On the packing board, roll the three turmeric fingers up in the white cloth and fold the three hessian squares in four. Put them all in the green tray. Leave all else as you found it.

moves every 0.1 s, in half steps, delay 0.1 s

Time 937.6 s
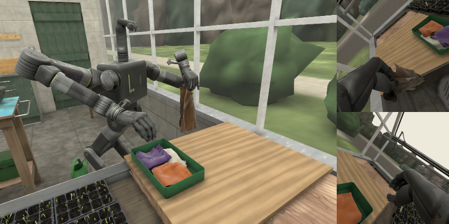C521 R481591421550582473573443462019t515530624i521564626m504563625r488564622l472566610e374523445 L531583555497600504444495583000t516466625i522453625m504454625r488453622l472409609e534592624

hold
hold
hold
hold
hold
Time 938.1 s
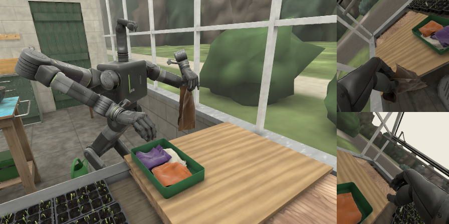C521 R481591421550582473573443462019t515530624i521564626m504563625r488564622l472566610e374523445 L531583555497600504444495583000t516466625i522453625m504454625r488453622l472409609e534592624

hold
hold
hold
hold
hold
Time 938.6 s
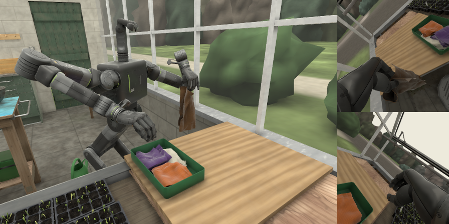C521 R481591421550582473573443462019t515530624i521564626m504563625r488564622l472566610e374523445 L531583555497600504444495583000t516466625i522453625m504454625r488453622l472409609e534592624

hold
hold
hold
hold
hold
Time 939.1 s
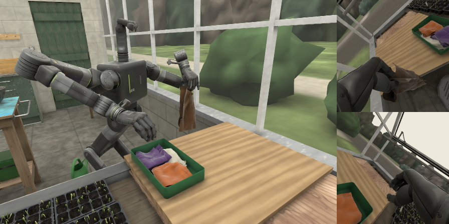C521 R481591421550582473573443462019t515530624i521564626m504563625r488564622l472566610e374523445 L531583555497600504444495583000t516466625i522453625m504454625r488453622l472409609e534592624

hold
hold
hold
hold
hold
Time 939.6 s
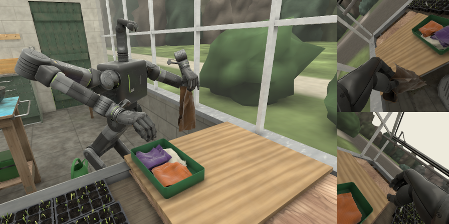C521 R481591421550582473573443462019t515530624i521564626m504563625r488564622l472566610e374523445 L531583555497600504444495583000t516466625i522453625m504454625r488453622l472409609e534592624

hold
hold
hold
hold
hold
